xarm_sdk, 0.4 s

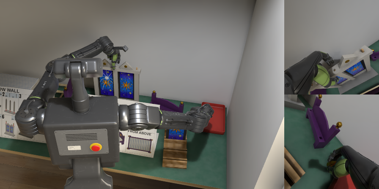R 467 -597 17, 6 1 -100, 99 13 6, 11, tips 15 34 123, 24 60 124, 6 61 125, -10 43 56, -22 42 51. L 628 -130 345, 0 -1 -100, -96 27 0, 48, tips 15 -16 125, 24 -79 125, 6 -78 125, -10 -40 66, -21 -39 59. Base. Camera -905 -167 1385, 77 -6 -64, -7 -100 1
right.set_servo_cartesian([466.6, -596.7, 17.4, 176.3, -0.2, 97.5])
right.set_gripper_position(98)
right.move_thumb(15.1, 34.4, 123.5)
right.move_index(24.4, 60.1, 124.3)
right.move_middle(6.0, 60.9, 125.1)
right.move_ring(-10.0, 43.3, 56.0)
right.move_little(-22.2, 42.3, 50.8)
left.set_servo_cartesian([627.8, -130.1, 344.9, -179.9, -0.3, -105.9])
left.set_gripper_position(423)
left.move_thumb(14.9, -15.6, 124.8)
left.move_index(24.1, -78.6, 125.5)
left.move_middle(6.2, -78.3, 125.0)
left.move_ring(-9.8, -40.4, 66.0)
left.move_little(-21.1, -39.5, 59.1)
base.move(0.0, 0.0, 0.0)

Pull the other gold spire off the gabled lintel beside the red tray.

right.set_servo_cartesian([466.7, -596.8, 17.3, 176.3, -0.2, 97.5])
right.set_gripper_position(134)
right.move_thumb(15.0, 31.0, 123.7)
right.move_index(24.3, 63.3, 124.6)
right.move_middle(6.0, 64.0, 125.2)
right.move_ring(-10.1, 43.2, 55.6)
right.move_little(-21.8, 42.4, 50.8)
left.set_servo_cartesian([629.0, -129.1, 328.2, -179.9, -0.3, -105.9])
left.set_gripper_position(425)
left.move_thumb(15.0, -15.4, 124.8)
left.move_middle(6.2, -78.4, 125.0)
left.move_ring(-9.8, -40.2, 65.4)
left.move_little(-21.8, -39.6, 58.6)
